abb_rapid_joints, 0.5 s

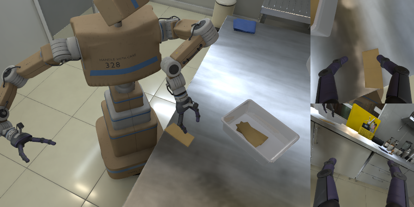R joints -27 60 24 77 -39 58 97, 371 -480 833, 73 68 -7, 64 -65 42, 126, tips 0 -74 146, 0 74 147. L joints 123 11 -121 104 -72 -4 -64, 488 204 877, 45 22 -87, 44 -90 0, 73, tips 0 45 146, 0 -44 146. Torso joints 385. Camera 1054 -179 1809, -61 22 -76, 33 94 1
T_ROB_R: MoveAbsJ [-26.9,60.0,23.5,77.5,-38.7,58.3,97.1], vmax, fine, tool0;
T_ROB_R: g_MoveTo 126.1;
T_ROB_R: Set_thumb [0.0,-74.4,146.1];
T_ROB_R: Set_index [0.0,73.6,146.7];
T_ROB_L: MoveAbsJ [123.5,10.6,-121.2,104.1,-72.1,-4.1,-64.4], vmax, fine, tool0;
T_ROB_L: g_MoveTo 72.6;
T_ROB_L: Set_thumb [0.0,45.0,145.8];
T_ROB_L: Set_index [0.0,-44.2,146.4];
Set_torso [384.7];

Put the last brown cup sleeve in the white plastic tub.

T_ROB_R: MoveAbsJ [-27.1,60.0,23.8,77.8,-38.8,58.2,97.2], vmax, fine, tool0;
T_ROB_L: MoveAbsJ [116.8,0.0,-121.0,99.3,-73.0,-5.6,-54.5], vmax, fine, tool0;
T_ROB_L: g_MoveTo 72.9;
T_ROB_L: Set_thumb [0.0,45.2,145.8];
T_ROB_L: Set_index [0.0,-44.5,146.4];
